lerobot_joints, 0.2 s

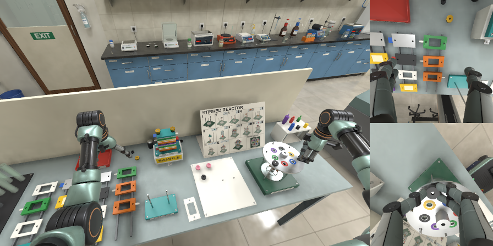R joints 16 60 65 56 -93 -162, 432 -656 192, 0 0 -100, -76 64 0, 17, tips 0 -17 144, 12 17 146, -12 18 146. L joints 39 -2 73 -2 -112 91, 603 217 202, 0 0 -100, 0 -100 0, 126, tips 0 75 145, 12 -74 147, -12 -74 147. Torso joints 813. Base. Head -12 42. Camera 136 -20 795, 72 -16 -67, -21 -98 0
{"right_j1.pos": 16.4, "right_j2.pos": 59.8, "right_j3.pos": 64.7, "right_j4.pos": 56.1, "right_j5.pos": -92.5, "right_j6.pos": -161.6, "right_grip.pos": 13, "right_thumb_x.pos": 0.0, "right_thumb_y.pos": -16.5, "right_thumb_z.pos": 143.8, "right_index_x.pos": 11.5, "right_index_y.pos": 16.7, "right_index_z.pos": 145.8, "right_middle_x.pos": -11.5, "right_middle_y.pos": 17.5, "right_middle_z.pos": 145.8, "left_j1.pos": 39.2, "left_j2.pos": -2.4, "left_j3.pos": 73.0, "left_j4.pos": -1.9, "left_j5.pos": -111.9, "left_j6.pos": 90.8, "left_grip.pos": 100, "left_thumb_x.pos": 0.0, "left_thumb_y.pos": 75.1, "left_thumb_z.pos": 145.4, "left_index_x.pos": 11.5, "left_index_y.pos": -74.1, "left_index_z.pos": 146.5, "left_middle_x.pos": -11.5, "left_middle_y.pos": -74.1, "left_middle_z.pos": 146.5, "t1.pos": 812.9, "forward.pos": 0.0, "left.pos": 0.0, "turn_left.pos": 0.0, "pan.pos": -12.4, "tilt.pos": 42.2}

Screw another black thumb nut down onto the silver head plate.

{"right_j1.pos": 16.6, "right_j2.pos": 59.7, "right_j3.pos": 64.3, "right_j4.pos": 55.9, "right_j5.pos": -92.7, "right_j6.pos": -136.9, "right_grip.pos": 1, "right_thumb_x.pos": 0.0, "right_thumb_y.pos": -5.1, "right_thumb_z.pos": 140.2, "right_index_x.pos": 11.5, "right_index_y.pos": 5.9, "right_index_z.pos": 143.0, "right_middle_x.pos": -11.5, "right_middle_y.pos": 6.6, "right_middle_z.pos": 142.9, "left_j1.pos": 39.2, "left_j2.pos": -2.4, "left_j3.pos": 73.1, "left_j4.pos": -1.9, "left_j5.pos": -111.9, "left_j6.pos": 90.8, "left_grip.pos": 100, "left_thumb_x.pos": 0.0, "left_thumb_y.pos": 75.2, "left_thumb_z.pos": 145.4, "left_index_x.pos": 11.5, "left_index_y.pos": -74.1, "left_index_z.pos": 146.5, "left_middle_x.pos": -11.5, "left_middle_y.pos": -74.1, "left_middle_z.pos": 146.5, "t1.pos": 813.0, "forward.pos": 0.0, "left.pos": -0.2, "turn_left.pos": 0.0, "pan.pos": -12.4, "tilt.pos": 42.2}
